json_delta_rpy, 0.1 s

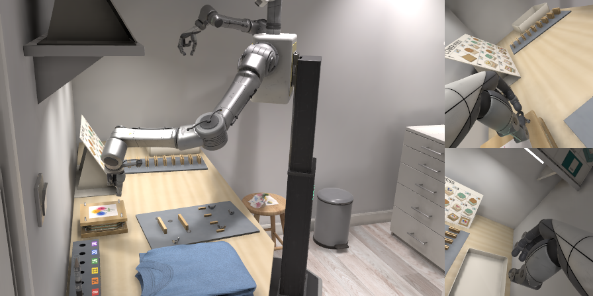R 550 -365 552, 0 -1 -100, 99 17 0, 22, tips 15 32 134, 26 70 136, 7 70 135, -11 43 71. L 548 519 97, 3 -3 -100, -49 87 -4, 2, tips 17 -37 122, 19 -63 124, 7 -48 70, -11 -46 62. Base. Camera -171 1937 772, 21 -93 -30, -97 -23 2

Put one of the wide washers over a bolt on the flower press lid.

{"left": {"position": {"x": -1.6, "y": 1.1, "z": -7.0}, "grip": 0.00}}
